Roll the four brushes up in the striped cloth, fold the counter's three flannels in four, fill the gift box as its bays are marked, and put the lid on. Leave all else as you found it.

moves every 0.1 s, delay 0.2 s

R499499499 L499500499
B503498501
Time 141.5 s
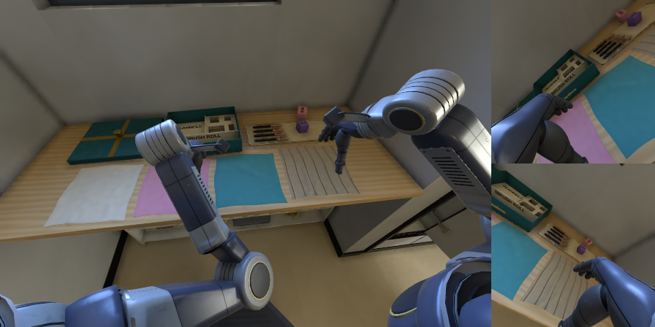C548 R556587336500600500494500600096t515488623i521606624m504606625r487607622l472604602e617576277 L465608338500600500506500400096t515512623i521394624m504394625r487393622l472396602e499607267

L499499499 B512491503
B523482505
B533475508
B540469510
B545465511
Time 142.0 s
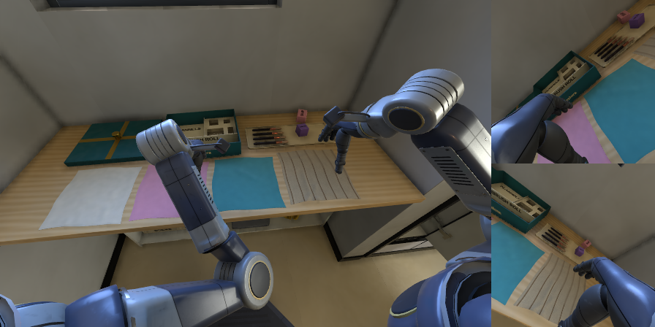C548 R556587336500600500494500600096t515488623i521606624m504606625r487607622l472604602e618576279 L466608339500600500506500400096t515512623i521394624m504394625r487393622l472396602e500607268

B547464511
B546466511
B542469510
B535474508
B526480506
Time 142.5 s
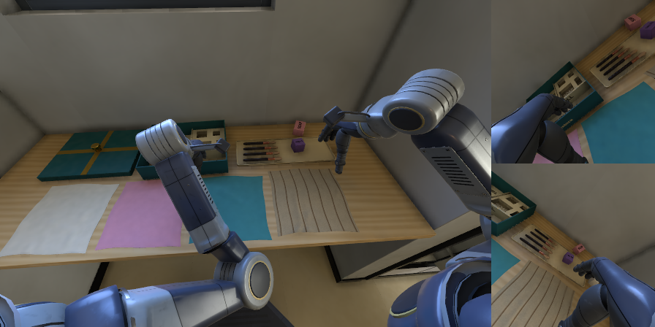C548 R556588336500600500494500600096t515488623i521606624m504606625r487607622l472604602e616576277 L465608338500600500506500400096t515512623i521394624m504394625r487393622l472396602e498607266

B515488504
hold
hold
hold
hold
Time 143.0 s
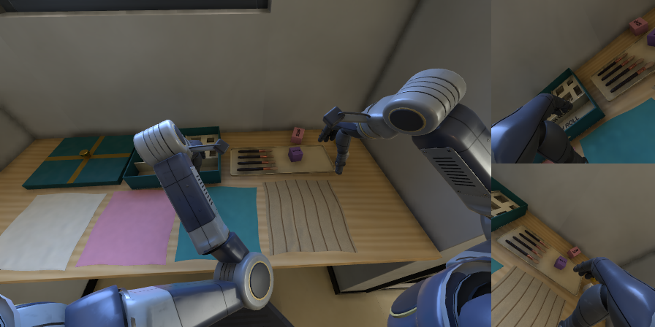C548 R555587335500600500494500600096t515488623i521606624m504606625r487607622l472604602e617576277 L465608338500600500506500400096t515512623i521394624m504394625r487393622l472396602e499607266

hold
hold
hold
hold
hold
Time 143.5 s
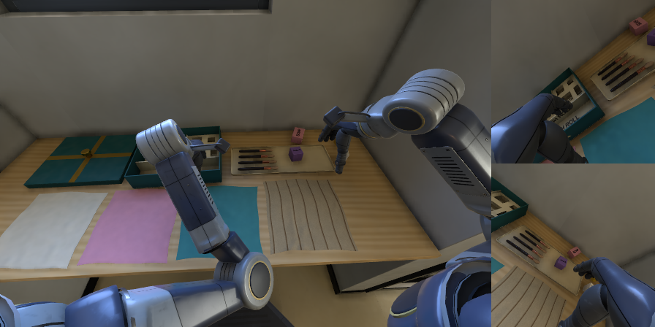C548 R556588336500600500494500600096t515488623i521606624m504606625r487607622l472604602e617576277 L465608338500600500506500400096t515512623i521394624m504394625r487393622l472396602e499607266

hold
R496503502t500505501i500495501m500494500r500494500l500496502
R492506505t500512501i500488501m500488500r500488500l500491505
R488509508i500487501m500488500r500488500l500492504
R485511510t500513500i500488500m500488500r500488500l500494503
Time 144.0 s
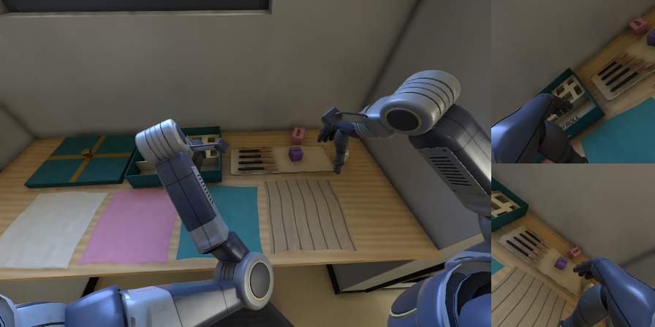C548 R554589337500600500494500600092t515493624i521600626m504601625r488601622l472600604e616577279 L465608338500600500506500400096t515512623i521394624m504394625r487393622l472396602e499607267

R483512511t500512500i500489500m500488500r500488500l501492503
R482513511t500513500i500489500m500488500r500488500l501492503
R482514512t500513500i500489500m500488500r500488500l501490502
R482514512t500512500i500489500m500488500r500488500l500487500
R482514512501501500500t500510500i500488500m500488500r500488500
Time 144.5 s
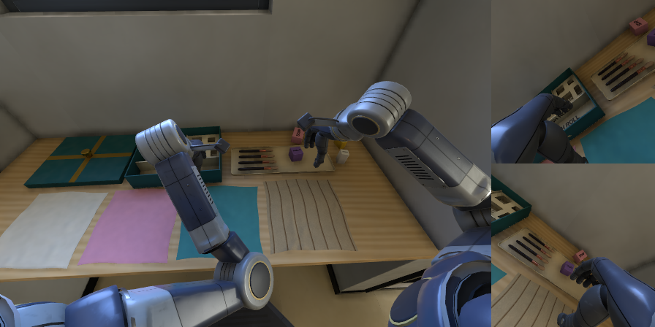C548 R547595343500600500494500600057t515511624i521583626m504583625r488583622l473589609e612578285 L465608338500600500506500400096t515512623i521394624m504394625r487393622l472396602e499607267

R481514512t500509500i500487500m500488500r500488500l499491499e489501513
R481514512t500509500i500489500m500489500r500489500l500488500
R482514513t500509500i500494500m500495500r500495500l500489500
R482515513t500503500i500497500m500496500r500496500l500494500
R482514512t500504500r500499500l500497500
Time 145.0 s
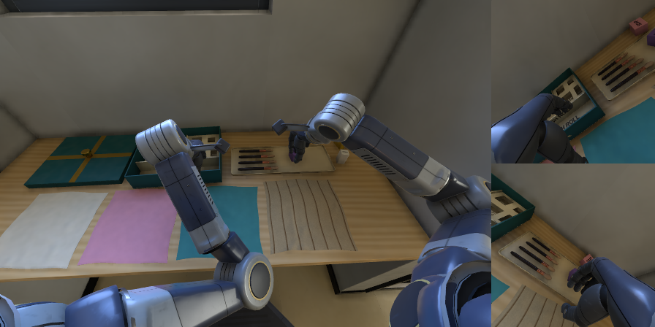C548 R536605351500600500495500600022t515527624i521564626m504565625r488565622l472569609e604581293 L465608338500600500506500400096t515512623i521394624m504394625r487393622l472396602e499607266

R482514512t500502499i500497499m500498499
R482514512t500502500i500499500m500499500
R482514512500501500500
R482514512i500501500
R481514512e485501511
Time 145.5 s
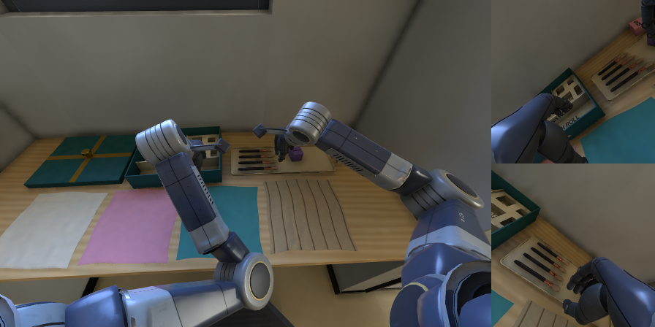C548 R526613359500600500495500600017t515531624i521562626m504563625r488564622l472566609e596584300 L465608338500600500506500400096t515512623i521394624m504394625r487393622l472396602e499607266

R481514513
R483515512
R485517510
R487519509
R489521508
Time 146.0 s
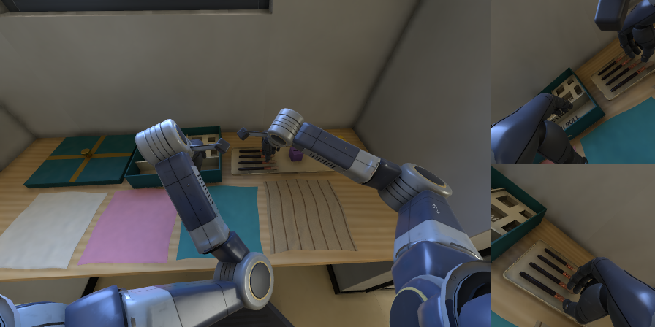C548 R518621365500600499496501600017t515531624i521563625m504563626r488564622l472566609e589585304 L465608338500600500506500400096t515512623i521394624m504394625r487393622l472396602e499607266

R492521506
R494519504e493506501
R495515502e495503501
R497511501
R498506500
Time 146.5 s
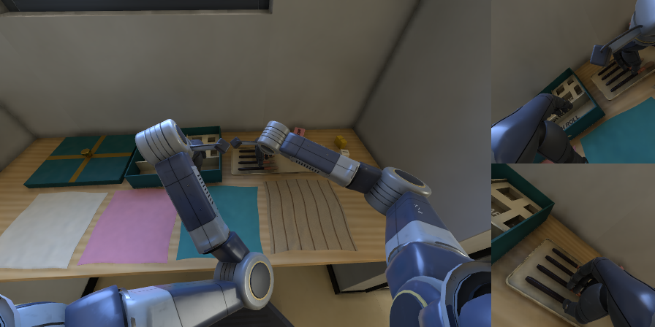C548 R513633369500600500496500600017t515531624i521563625m504563626r488564622l472566609e583590305 L465608338500600500506500400096t515512623i521394624m504394625r487393622l472396602e499607266

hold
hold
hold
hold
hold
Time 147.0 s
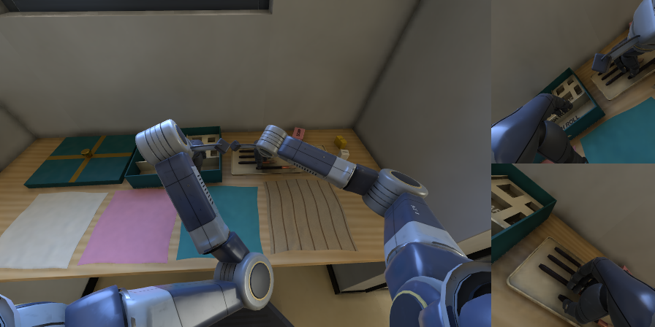C548 R512635370500600500496500600017t515531624i521563625m504563626r488564622l472566609e583590305 L465608338500600500506500400096t515512623i521394624m504394625r487393622l472396602e499607266

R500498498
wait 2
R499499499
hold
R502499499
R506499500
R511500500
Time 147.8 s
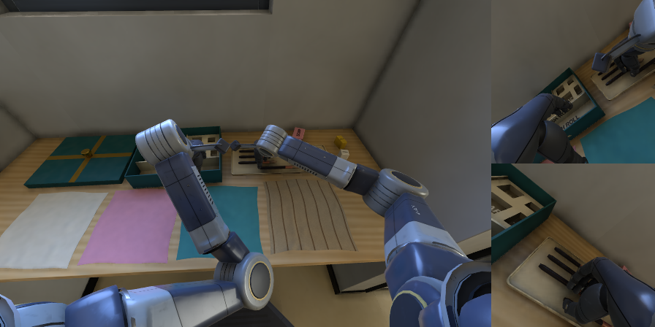C548 R513635370500600500496500600017t515531624i521563625m504563626r488564622l472566609e583590305 L465608338500600500506500400096t515512623i521394624m504394625r487393622l472396602e499607266

R515500500
R518500501
R521500501500500499500
R522499501e514498492
R522499501e515498491
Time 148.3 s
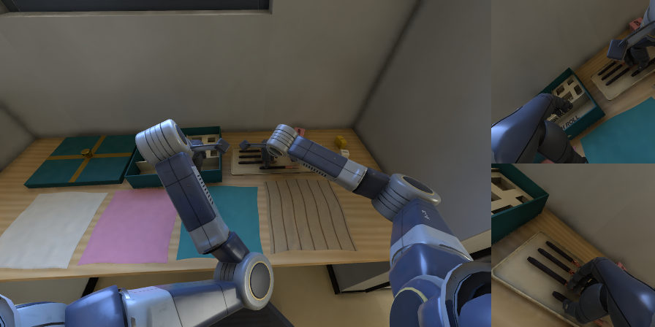C548 R522635371500600500496500600017t515531624i521563625m504563626r488564622l472566609e589591301 L465608338500600500506500400096t515512623i521394624m504394625r487393622l472396602e499607266

R520502501e512500491
R516506501
R511508500
R504509499
R499507499
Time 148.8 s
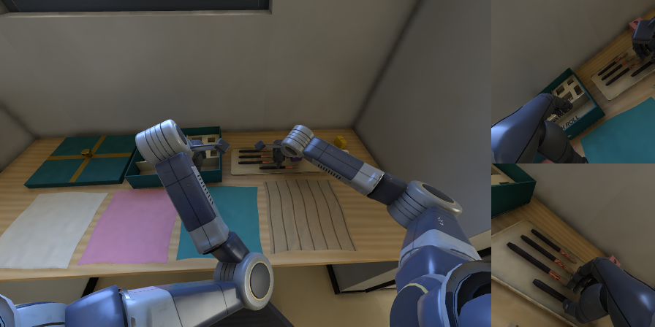C548 R532637372500600500496500600017t515531624i521563625m504563626r488564622l472566609e595592296 L465608338500600500506500400096t515512623i521394624m504394625r487393622l472396602e499607266

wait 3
R500499499
hold
R499500499
R499501499
R499502499
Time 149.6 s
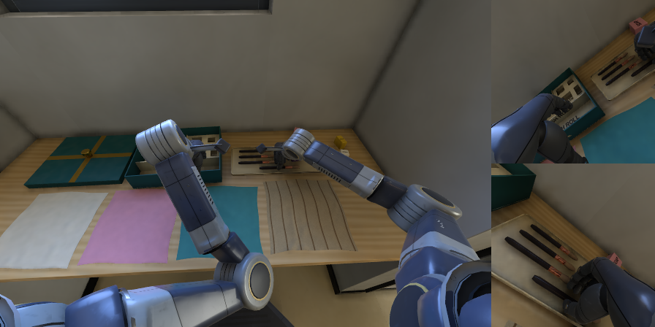C548 R532639372500600500496500600017t515531624i521563625m504563626r488564622l472566609e595593296 L465608338500600500506500400096t515512623i521394624m504394625r487393622l472396602e499607266

R500502499501500500500
R500502499
R499503499
R499503499
R499503499
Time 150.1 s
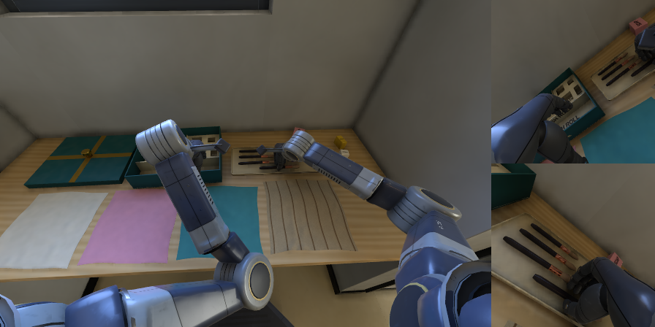C548 R532641372500600501496499600017t515531624i521562625m504563626r488564622l472566609e595594295 L465608338500600500506500400096t515512623i521394624m504394625r487393622l472396602e499607266

R500504499500499500500
R499499499500500500500
hold
hold
hold
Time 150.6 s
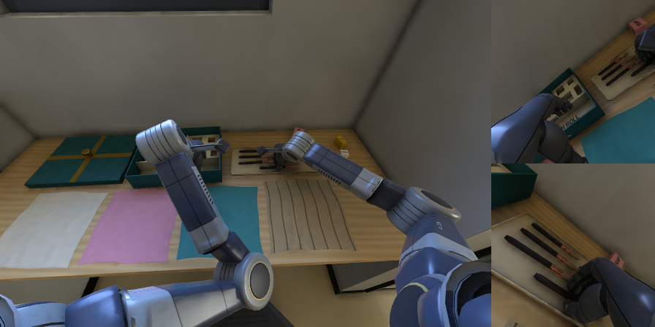C548 R532641372500600500495500600017t515531624i521563625m504563626r488564622l472566609e595594295 L465608338500600500506500400096t515512623i521394624m504394625r487393622l472396602e499607267

hold
hold
Rt500505500i500496500m500495500r500494500l500495500
R499500499
Rt500505500i500495500m500494500r500494500l500495500
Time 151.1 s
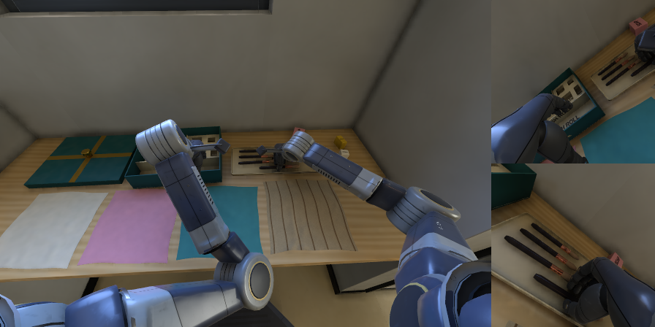C548 R532641372500600501495499600016t515531625i521562625m504562626r488563622l472565609e595594295 L465608338500600500506500400096t515512623i521394624m504394625r487393622l472396602e499607266

Rt500505500i500495500m500494500r500494500l500495500
Rt500501499i500495500m500499499r500494500l500495500
R500501499t500504499i500499500m500498499l500494500
Rt501509497i500499499m500498498r500498499
Rt501514496i500497498m500497499r500498499
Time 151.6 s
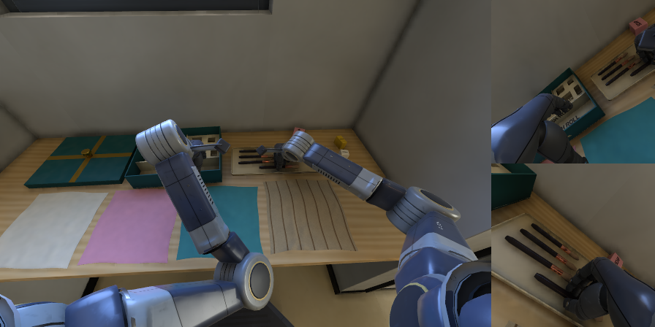C548 R532641372500600501495499600009t515533625i521556626m504557626r487555623l472556609e595594295 L465608338500600500506500400096t515512623i521394624m504394625r487393622l472396602e499607266

hold
Ri499495498
Rm500496498
hold
R499500499500500500500t501511497r501497499
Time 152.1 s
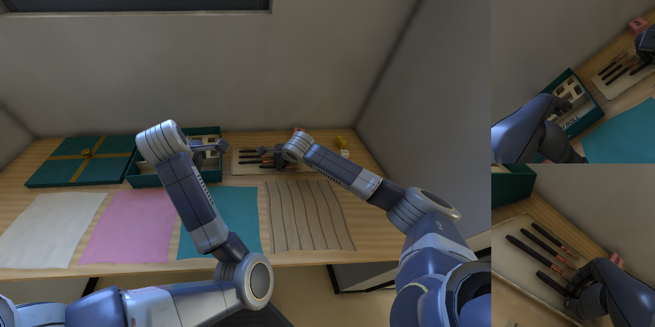C548 R532641372500600501495499600007t515535624i521557625m504557626r487555622l472554609e595594295 L465608338500600500506500400096t515512623i521394624m504394625r487393622l472396602e499607266

hold
hold
R500499499
R500497499
R499495499
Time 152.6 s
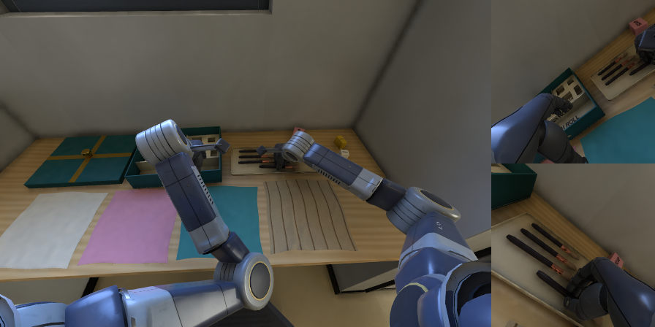C548 R532641372500600501495499600007t515535625i520557625m504557625r488554622l472554609e595594295 L465608338500600500506500400096t515512623i521394624m504394625r487393622l472396602e499607266

R499493499
R499492499t499511496i500494498
R499492499
R499489498
R500485496
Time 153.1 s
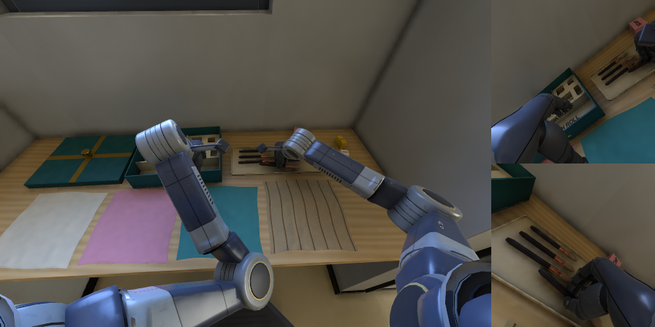C548 R532638372500600501495499600007t515535624i520558625m504556625r488553622l472554609e595593295 L465608338500600500506500400096t515512623i521394624m504394625r487393622l472396602e499607266

R502483490
R504483482e511494494
R508489472500499500500e515498487
R511495464e518504479
R512499461e518507475
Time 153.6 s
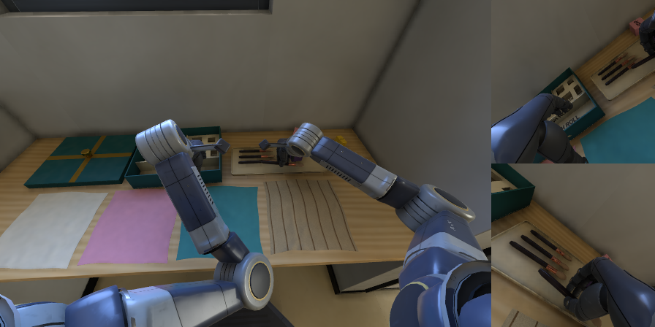C548 R534630364500600501495499600007t515535624i521558625m504556625r488553622l472554609e600591292 L465608338500600500506500400096t515512623i521394624m504394625r487393622l472396602e499607266

R511500462e516507475
R511500462499499500500t498510497m501497499e516507473
R512500461e515506471
R512500461e515505469
R512500461e513504468
